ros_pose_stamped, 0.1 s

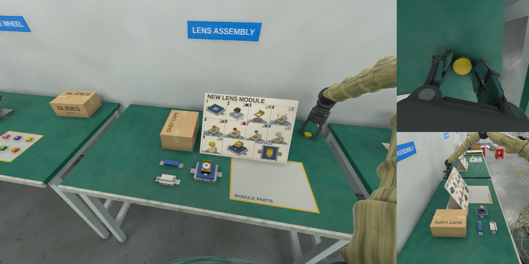R 699 -810 21, 0 1 -100, -81 -59 0, 53. Base. Camera 132 -24 667, 73 -19 -65, -25 -97 0
pose: {position: {x: 0.6988, y: -0.8096, z: 0.0211}, orientation: {x: -0.891, y: 0.454, z: 0.002, w: 0.004}}
gripper: {position: 0.0529}
base: {forward: 0.0000, left: 0.0000, turn_left: 0.000}

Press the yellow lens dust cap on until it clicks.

pose: {position: {x: 0.6985, y: -0.8091, z: 0.0215}, orientation: {x: -0.891, y: 0.454, z: 0.003, w: 0.004}}
gripper: {position: 0.0128}
